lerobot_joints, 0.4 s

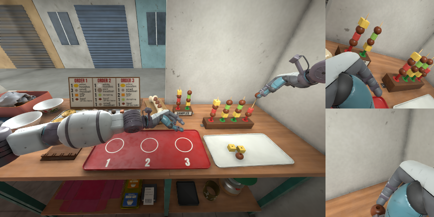R joints 122 68 -81 94 72 -56 70, 869 -426 238, 25 44 -86, 87 -49 1, 8, tips 22 38 153, 24 78 154, 9 55 78. L joints 95 56 -79 121 48 -22 100, 680 -5 107, -7 -89 -44, -100 6 3, 16, tips 21 -32 153, 23 -83 155, 8 -54 92. Torso joints 377. Base. Head 10 34. Camera 241 15 505, 82 14 -56, 17 -98 0
{"right_j1.pos": 121.5, "right_j2.pos": 67.7, "right_j3.pos": -80.6, "right_j4.pos": 93.7, "right_j5.pos": 71.7, "right_j6.pos": -56.4, "right_j7.pos": 69.9, "right_grip.pos": 7, "right_thumb_x.pos": 21.8, "right_thumb_y.pos": 38.4, "right_thumb_z.pos": 152.8, "right_index_x.pos": 23.6, "right_index_y.pos": 78.3, "right_index_z.pos": 154.5, "right_middle_x.pos": 8.5, "right_middle_y.pos": 55.5, "right_middle_z.pos": 78.4, "left_j1.pos": 95.1, "left_j2.pos": 56.0, "left_j3.pos": -78.5, "left_j4.pos": 120.6, "left_j5.pos": 48.3, "left_j6.pos": -22.0, "left_j7.pos": 100.5, "left_grip.pos": 13, "left_thumb_x.pos": 21.2, "left_thumb_y.pos": -32.4, "left_thumb_z.pos": 153.4, "left_index_x.pos": 22.6, "left_index_y.pos": -83.3, "left_index_z.pos": 155.3, "left_middle_x.pos": 8.1, "left_middle_y.pos": -54.0, "left_middle_z.pos": 92.2, "t1.pos": 376.6, "forward.pos": 0.0, "left.pos": 0.0, "turn_left.pos": 0.0, "pan.pos": 9.9, "tilt.pos": 33.9}

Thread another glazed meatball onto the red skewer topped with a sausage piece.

{"right_j1.pos": 119.4, "right_j2.pos": 68.1, "right_j3.pos": -81.9, "right_j4.pos": 94.1, "right_j5.pos": 70.2, "right_j6.pos": -53.5, "right_j7.pos": 71.0, "right_grip.pos": 0, "right_thumb_x.pos": 22.6, "right_thumb_y.pos": 46.5, "right_thumb_z.pos": 150.7, "right_index_x.pos": 24.5, "right_index_y.pos": 70.4, "right_index_z.pos": 152.4, "right_middle_x.pos": 8.5, "right_middle_y.pos": 55.5, "right_middle_z.pos": 78.3, "left_j1.pos": 94.9, "left_j2.pos": 55.9, "left_j3.pos": -78.6, "left_j4.pos": 120.5, "left_j5.pos": 48.1, "left_j6.pos": -21.8, "left_j7.pos": 100.5, "left_grip.pos": 13, "left_thumb_x.pos": 21.4, "left_thumb_y.pos": -32.5, "left_thumb_z.pos": 153.4, "left_index_x.pos": 22.9, "left_index_y.pos": -82.5, "left_index_z.pos": 155.2, "left_middle_x.pos": 8.5, "left_middle_y.pos": -54.1, "left_middle_z.pos": 91.9, "t1.pos": 378.7, "forward.pos": -0.2, "left.pos": 0.1, "turn_left.pos": 0.0, "pan.pos": 9.9, "tilt.pos": 33.9}
